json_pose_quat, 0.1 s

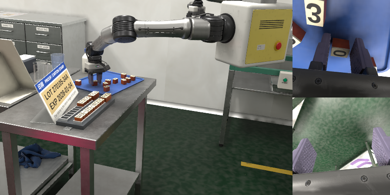R 561 -108 301, 0 0 -100, 0 -100 0, 94. L 489 589 32, 0 0 -100, -5 100 0, 35. Base. Camera -1077 1242 572, 80 -50 -35, -51 -86 5
{"right": {"position": [0.561, -0.108, 0.301], "rotation": [0.000, 1.000, 0.000, 0.000], "gripper": 0.094}, "left": {"position": [0.489, 0.589, 0.032], "rotation": [0.001, 0.026, -1.000, -0.002], "gripper": 0.035}, "base": [0.000, 0.000, 0.000]}

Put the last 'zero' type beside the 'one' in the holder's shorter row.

{"left": {"position": [0.488, 0.589, 0.032], "gripper": 0.031}}
